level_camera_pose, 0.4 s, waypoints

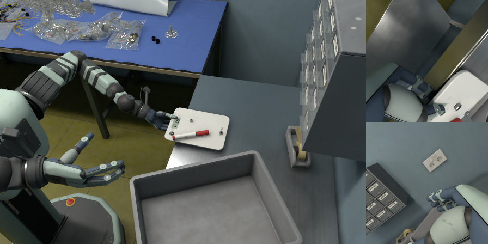R -183 480 374, 68 7 73, 72 13 -69, 81, tips 13 -10 103, 18 89 104, 3 90 105, -11 90 102. L -66 852 803, 94 -18 -28, -18 -98 2, 9, tips 13 -24 105, 16 -45 106, 5 -46 105, -10 -45 102. Camera 863, -3 73 68, 100 5 0
R454620344568507573572513431081t500500500i500500500m500500500r500500500 L483713451594482472482402502009t500500500i500500500m500500500r500500500

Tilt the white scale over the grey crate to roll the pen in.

R454620343568507573572513431081 L484712450594480472480402503000t503467485i500520490m499511495r500504498
